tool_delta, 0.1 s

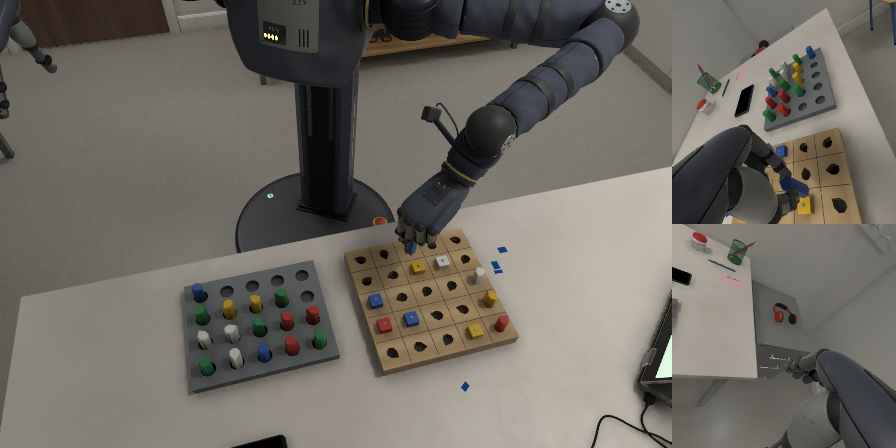R -472 463 638, 0 100 0, -30 0 -96, 96, tips 15 -12 123, 21 106 124, 4 106 125, -13 107 122, -28 104 102. L 141 675 516, 0 100 0, 80 0 60, 4, tips 15 -33 124, 16 -60 125, 7 -44 63, -10 -41 57, -22 -41 51. Camera 1526, 1 78 63, 100 -1 0

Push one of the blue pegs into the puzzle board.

R500500500 L474544501500500515496t501488496i502513496m500500500r499499499l500500500
